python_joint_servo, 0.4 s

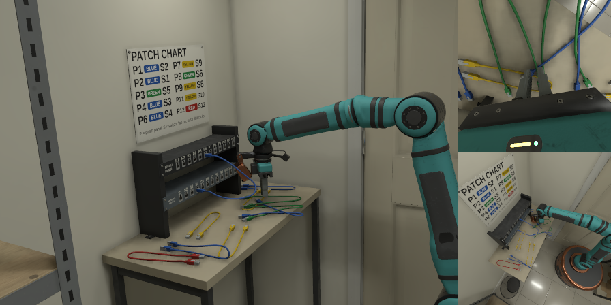R joints -1 9 95 0 76 -43, 743 12 51, 0 0 -100, -69 72 0, 14. Camera -175 1374 599, 60 -76 -23, -79 -61 -6
arm.servo_j([-0.017, 0.157, 1.664, 0.002, 1.320, -0.747])
arm.gripper.move(0.014)

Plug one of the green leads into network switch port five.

arm.servo_j([-0.022, 0.162, 1.717, 0.002, 1.262, -0.742])
